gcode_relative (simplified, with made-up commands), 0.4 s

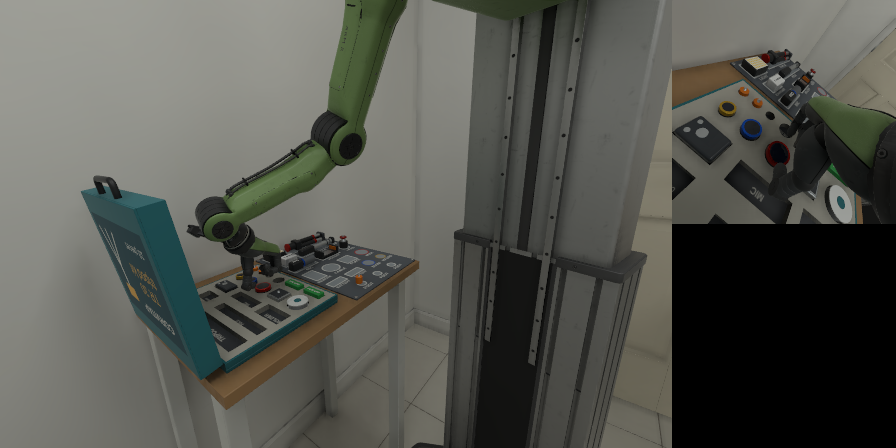R 257 -418 836, -3 -4 -100, -89 -45 4, 30, tips 16 16 107, 16 78 108, 6 44 74, -10 40 66. Base. Camera 460 237 1159, -52 -81 -27, -83 55 -6

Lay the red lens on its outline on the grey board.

G91 G1 X1.6 Y-0.4 Z-18.1 A0.9 B-0.3 C-0.5 S30.0
